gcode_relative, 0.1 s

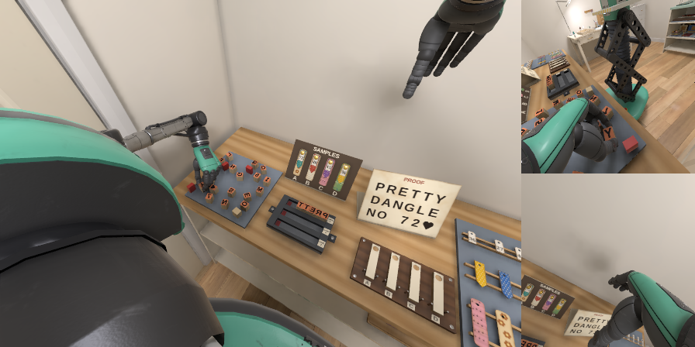R 553 52 1224, 0 0 -100, 100 0 0, 96, tips 15 -12 123, 21 106 124, 4 106 125, -13 107 122, -28 104 102. L 304 494 842, -37 7 -92, 15 99 1, 9, tips 15 -29 124, 16 -63 126, 7 -44 68, -10 -40 60, -21 -39 55. Base. Head 37 46. Camera 83 49 1390, 52 42 -74, 60 -80 -3

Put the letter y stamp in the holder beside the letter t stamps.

T2 G91 G1 X0.8 Y-0.9 Z10.4 A0.0 B0.0 C0.0 S0.0
